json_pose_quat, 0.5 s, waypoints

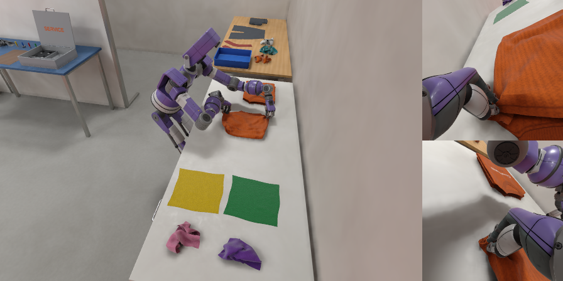R 335 116 819, 0 0 -100, 50 87 0, 0, tips 15 40 124, 22 51 126, 3 50 125, -13 47 122. L 664 208 820, 1 0 -100, -65 76 -1, 0, tips 14 -34 124, 21 -50 126, 2 -49 127, -13 -48 123. Base. Camera 943 -1432 1956, -32 68 -66, 90 44 2
{"right": {"position": [0.335, 0.116, 0.819], "rotation": [0.001, 0.257, 0.966, 0.001], "gripper": 0.000, "thumb": [0.015, 0.040, 0.124], "index": [0.022, 0.051, 0.126], "middle": [0.003, 0.050, 0.125], "ring": [-0.013, 0.047, 0.122]}, "left": {"position": [0.664, 0.208, 0.820], "rotation": [0.002, -0.345, 0.939, -0.003], "gripper": 0.000, "thumb": [0.014, -0.034, 0.124], "index": [0.021, -0.050, 0.126], "middle": [0.002, -0.049, 0.127], "ring": [-0.013, -0.048, 0.123]}, "base": [0.000, 0.000, 0.000]}

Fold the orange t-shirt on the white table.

{"right": {"position": [0.340, 0.104, 0.855], "rotation": [-0.001, 0.269, 0.963, -0.001], "thumb": [0.020, 0.076, 0.105], "index": [0.019, 0.028, 0.114], "middle": [0.005, 0.041, 0.119]}, "left": {"position": [0.665, 0.196, 0.855], "rotation": [-0.002, -0.345, 0.939, 0.004], "thumb": [0.020, -0.073, 0.105], "index": [0.018, -0.027, 0.113], "middle": [0.006, -0.036, 0.119], "ring": [-0.012, -0.046, 0.122]}}
